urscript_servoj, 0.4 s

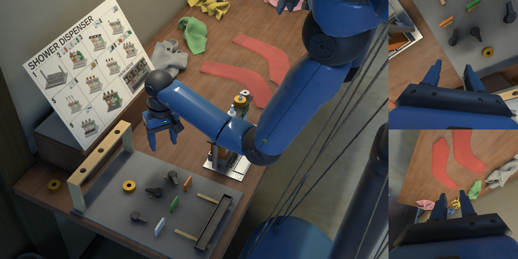R joints 39 -5 142 0 -112 0, 347 -436 1121, 33 -27 -90, 64 77 0, 32. L joints -9 10 93 1 -103 -29, 489 150 936, -1 -1 -100, 62 79 -1, 55. Torso joints 816. Base. Camera -10 925 1910, 32 -63 -71, -89 -46 1
servoj([0.6883, -0.0813, 2.4755, -0.0024, -1.9510, -0.0003]) # right
rq_move(169) # right
servoj([-0.1543, 0.1682, 1.6148, 0.0087, -1.7891, -0.5085]) # left
rq_move(106) # left
set_torso([0.816])
set_base([0.000, 0.000, 0.0000])

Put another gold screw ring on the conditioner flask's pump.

servoj([0.0193, 0.2522, 1.3755, -0.0009, -1.6256, -0.0349]) # left
